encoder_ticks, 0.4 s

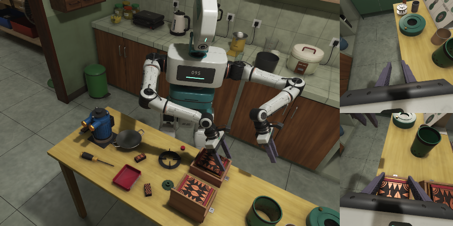R joints 85 2 -96 80 -105 50 20, 498 191 117, 25 51 -82, 90 -44 0, 84. L joints 99 65 -107 116 -122 96 116, 466 431 156, 25 52 -82, 90 -44 0, 36. Torso joints 354. Base. Camera 1266 -99 1056, -76 -1 -65, -8 99 7
3014,2066,952,2962,850,2613,2279,84,3177,2787,833,3369,661,3141,3363,36,354,0,0,2048

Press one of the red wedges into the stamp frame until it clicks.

2998,2068,942,2961,830,2594,2278,84,3177,2787,833,3369,661,3141,3363,36,354,0,0,2048
